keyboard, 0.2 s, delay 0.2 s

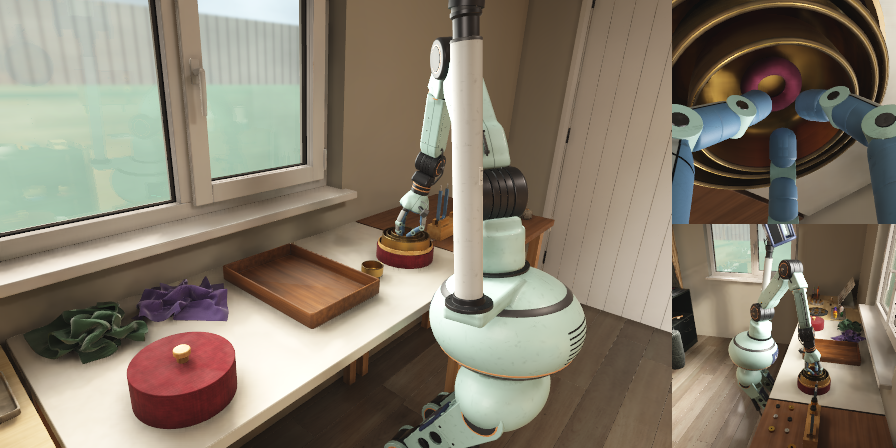R 239 496 1358, -25 96 8, -91 -26 33, 19, tips 0 -18 147, 15 8 146, -15 8 146. Base. Camera 586, 1 33 95, 100 -2 0

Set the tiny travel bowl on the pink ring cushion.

> a2 r21 s2 e1 z9 thumb 0 -4 0 index 4 3 0 middle -4 3 0
